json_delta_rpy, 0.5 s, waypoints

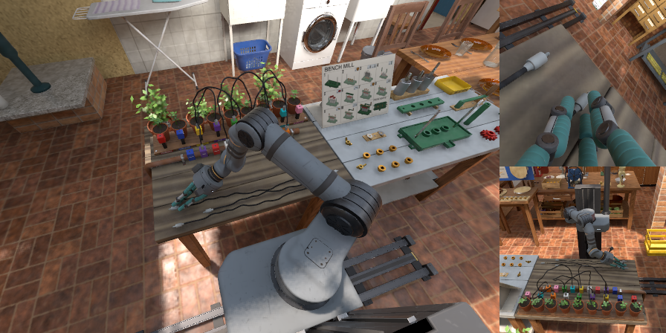R 443 310 29, -8 81 -58, -4 58 81, 21. Base. Head -17 54. Camera 10 148 788, 56 -17 -81, -29 -96 0

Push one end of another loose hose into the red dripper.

{"arm": {"position": {"x": 0.0, "y": 7.3, "z": -11.0}, "rotation": {"roll": 0.0, "pitch": -0.4, "yaw": 0.0}, "grip": 0.00}, "base": {"forward": 0.0, "left": -0.2, "turn_left": 0.0}}
